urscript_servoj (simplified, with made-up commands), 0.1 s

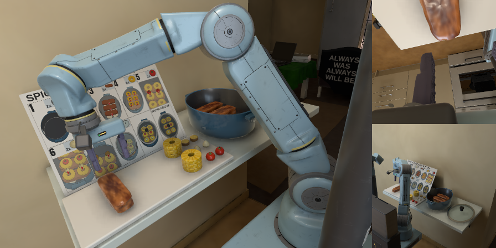R joints -32 25 27 82 -32 96 32, 358 401 132, -18 0 -98, -5 -100 0, 58. Torso joints 355. Camera -124 479 432, 73 -50 -46, -61 -79 -11
servoj([-0.5628, 0.4446, 0.4715, 1.4337, -0.5502, 1.6793, 0.5527])
rq_move(50)
set_torso([0.355])

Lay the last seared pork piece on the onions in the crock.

servoj([-0.6104, 0.4898, 0.4834, 1.3716, -0.5877, 1.7099, 0.5420])
